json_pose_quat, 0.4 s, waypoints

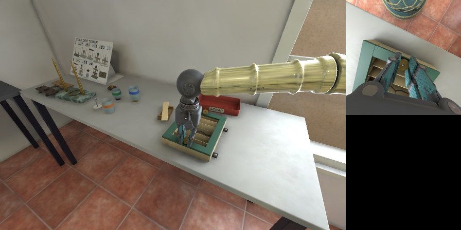R 573 54 65, 0 0 -100, 16 99 0, 21. Base. Camera 136 18 497, 79 16 -59, 20 -98 0
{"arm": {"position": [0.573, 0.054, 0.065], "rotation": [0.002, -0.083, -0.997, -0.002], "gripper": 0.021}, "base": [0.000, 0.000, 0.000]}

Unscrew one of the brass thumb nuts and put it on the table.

{"arm": {"position": [0.577, 0.052, 0.067], "rotation": [-0.003, 0.330, -0.944, -0.002], "gripper": 0.013}}
